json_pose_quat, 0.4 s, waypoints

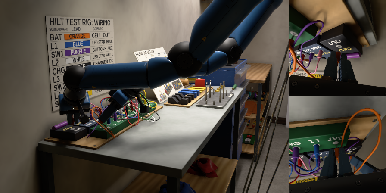R 615 189 928, 66 15 -74, -18 98 4, 11. L 704 256 928, 48 -47 -74, 70 71 0, 11. Base. Camera 43 1092 1236, 41 -89 -22, -91 -42 -1
{"right": {"position": [0.615, 0.189, 0.928], "rotation": [0.358, -0.074, 0.929, 0.052], "gripper": 0.011}, "left": {"position": [0.704, 0.256, 0.928], "rotation": [0.332, 0.356, 0.863, -0.137], "gripper": 0.011}, "base": [0.000, 0.000, 0.000]}

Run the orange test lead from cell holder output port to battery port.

{"right": {"position": [0.616, 0.189, 0.922], "gripper": 0.000}, "left": {"position": [0.705, 0.256, 0.921], "gripper": 0.000}}
